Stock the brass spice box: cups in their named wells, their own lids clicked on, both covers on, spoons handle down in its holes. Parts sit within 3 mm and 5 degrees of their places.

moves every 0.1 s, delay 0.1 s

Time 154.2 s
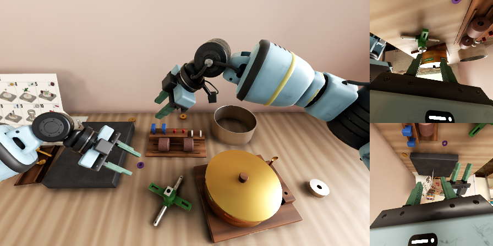C544 R479570344435575512512526404046e585542303 L463601315573569494532475591046e371567265 E500544

B496540501
B496540501
B497540500
B497540500
B496540500
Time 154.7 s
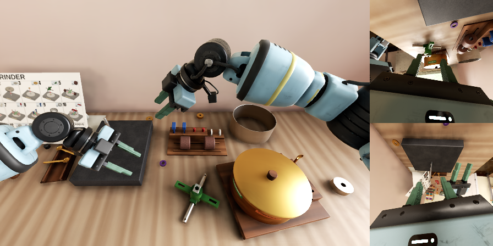C544 R479570344435575512512526404046e583542302 L463601315573568494532475591046e369567265 E500544

B496541500
B496541500
B497541500
B497540500
B496540500
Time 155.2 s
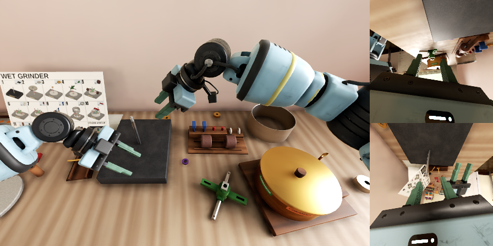C544 R479570344435575512512526404046e584542302 L463601315573568494532475591046e369567265 E500544

B496540500
B497539500
B497538501
B496538501
B496537500
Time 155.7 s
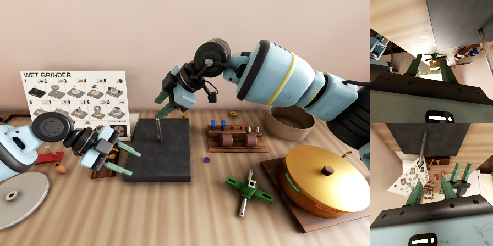C544 R479570344435575512512526404046e583542302 L463601315573568494532475591046e369567264 E500544

B497536500
B497535500
B497534500
B497534500
L500500499 B497532500
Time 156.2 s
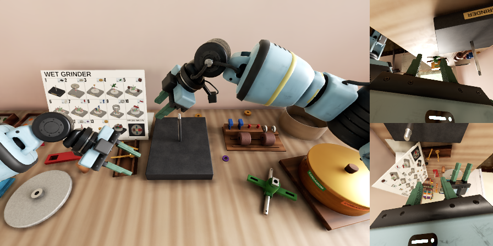C544 R479570344435575512512526404046e583542302 L463601315573568494532475591046e369567265 E500544

B497531500
B498529500
B498528500
B498527500
B497525500
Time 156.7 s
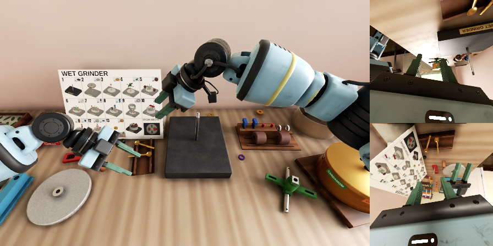C544 R479570344435575512512526404046e585542302 L463601315573568494532475591046e370567265 E500544

B498523501
B498522501
B498521500
B498518500
B499516500
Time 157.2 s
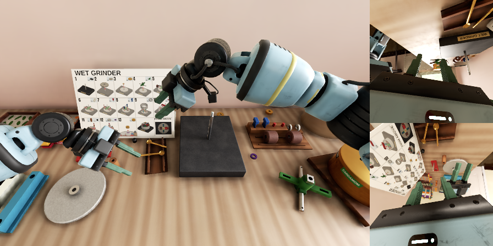C544 R479570344435575512512526404046e585542302 L463601315573568494532475591046e370567265 E500544

B499515500
B499513500
B499511500
B499509500
B499507500
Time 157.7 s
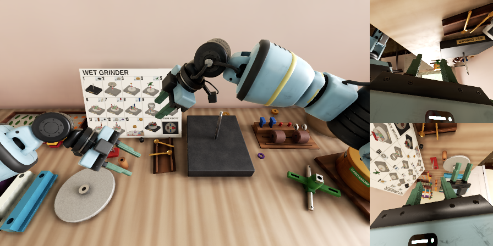C544 R480570344435575512512526404046e584542302 L463601315573568494532475591046e369567265 E500544

B499505500
B500503500
hold
hold
hold
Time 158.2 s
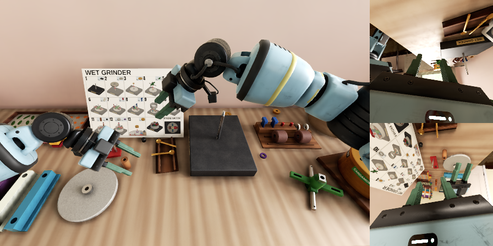C544 R479570344435575512512526404046e584542302 L463601315573568494532475591046e369567265 E500544

hold
hold
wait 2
R501509500
R503519500
R505533500
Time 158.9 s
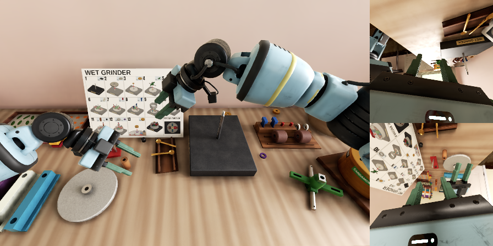C544 R480572344435575512512527404046e584545302 L463601315573568494532475591046e369567265 E500544

R506542501
R506549501
R506550500
R505551500500501500500
R504551501
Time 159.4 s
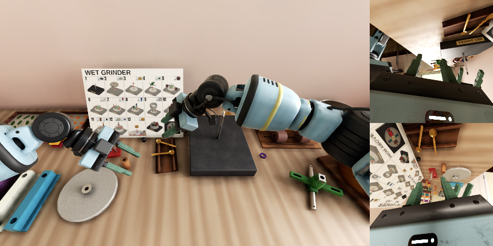C544 R482593344435575512512526404046e586556300 L463601315573568494532475591046e369567265 E500544

R503548500
R501544500
R501533500
R501521500e497507498
R500509500
